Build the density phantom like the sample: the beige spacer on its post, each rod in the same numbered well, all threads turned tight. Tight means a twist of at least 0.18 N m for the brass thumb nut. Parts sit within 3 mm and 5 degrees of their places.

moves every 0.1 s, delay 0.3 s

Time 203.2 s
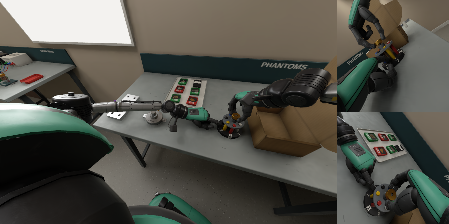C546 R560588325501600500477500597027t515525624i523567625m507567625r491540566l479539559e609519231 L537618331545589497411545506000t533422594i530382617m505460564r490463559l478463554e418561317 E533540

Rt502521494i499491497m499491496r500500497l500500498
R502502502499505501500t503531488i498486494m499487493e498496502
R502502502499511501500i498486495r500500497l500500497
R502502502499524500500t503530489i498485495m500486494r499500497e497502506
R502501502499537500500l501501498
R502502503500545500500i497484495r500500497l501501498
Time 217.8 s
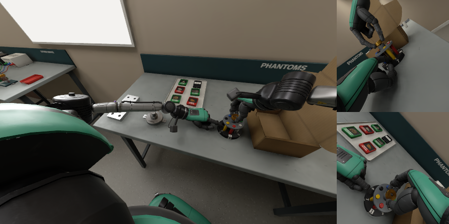C546 R561589325500600499531501595021t514528624i524564625m506565625r491540558l479540553e606518237 L538618331545589497411545506000t533422594i529382617m505460564r490463559l478463554e418562317 E533540

R503501502499551500500
R503502502499551499500r499502499e467505531
R503501502499550499500e465503528
R503501502499550500500t504526491i498487496m500488496
R503501502500550500500t501511497i499494498m500495498r500499500
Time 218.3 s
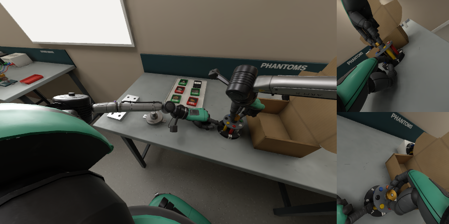C546 R561588325500600500595500530021t514528624i524563625m505564625r490542556l478542551e590519254 L538618331545589497411545506000t533422594i530382617m505460564r490463559l478463554e418561317 E533540

R503501502500548500500t501500500i500501500m500500499
R502502501499531500500t500499500i500501500m500501500
R502502501499509500500t501499500i500502500m500501500 Li495540509
R502501501500482500500t501498500i500502500m500502500
R502501502500460501500t501496500i500505500m500504500r500500501
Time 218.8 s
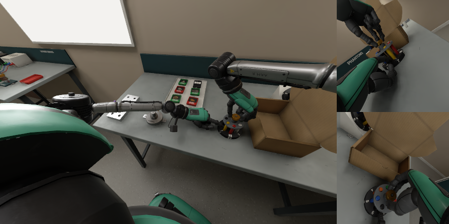C546 R561588325500600499586500449025t513526624i524565625m505566625r490542556l478542551e576525264 L538618331545589497411545506000t533422594i531382617m505460564r490463559l478463554e418561317 E533540

R502501502500450501500t501494500i499507500m501506500r500500503l500499501
R501502502500449500500t501496500r500499504l501498505
R501502502500449500500t501499500r500499507l500499504
R501501501500448501500i500501500l500499503
R501501501500448501500r500500504l501498503
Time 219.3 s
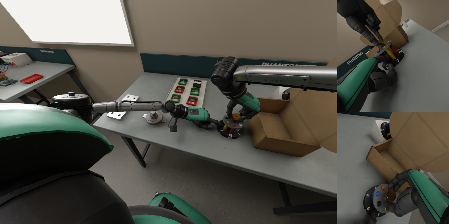C546 R561589325500600500599500514037t515520624i524572625m506572625r490541559l478540553e587519257 L538618331545589497411545506000t533422594i530382617m505460564r490463559l478463554e418561317 E533540

R501501502500449501500r500500502l501499503
R502501502500449501500r500500502
R502502502500449501500t500502500i500499500m500498500l500501502
R503502502500453501500t500505500i500495500m500495500e518506475 L496523501
R503502502500458501500l500500501e511500482
